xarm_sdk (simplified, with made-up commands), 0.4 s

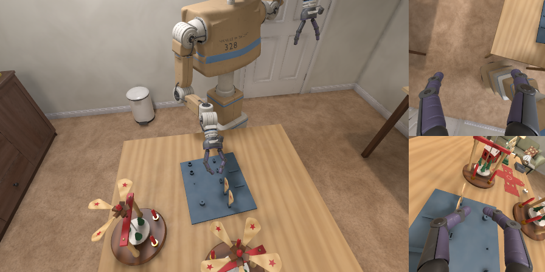R 472 -464 156, 74 -42 -53, -30 -90 30, 22, tips 0 -19 146, 0 19 147. L 290 302 459, 33 -11 -94, -23 -97 3, 126, tips 0 75 146, 0 -74 147. Base. Camera 882 -809 920, -57 40 -71, 61 80 -3
right.set_servo_cartesian([472.2, -464.2, 156.3, 150.0, -52.6, 6.1])
right.set_gripper_position(148)
right.move_thumb(0.0, -19.4, 146.2)
right.move_index(0.0, 19.2, 146.5)
left.set_servo_cartesian([290.0, 301.8, 459.0, 178.1, -20.3, -12.7])
left.set_gripper_position(850)
left.move_thumb(0.0, 74.6, 146.0)
left.move_index(0.0, -74.1, 146.5)
base.move(0.0, 0.0, 0.0)

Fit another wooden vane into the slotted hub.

right.set_servo_cartesian([478.2, -425.0, 112.7, 171.0, -55.2, -16.5])
right.move_thumb(0.0, -19.1, 145.7)
right.move_index(0.0, 19.2, 147.0)
left.set_servo_cartesian([290.1, 302.3, 458.8, 178.1, -20.3, -12.7])
base.move(0.1, 0.1, 0.0)
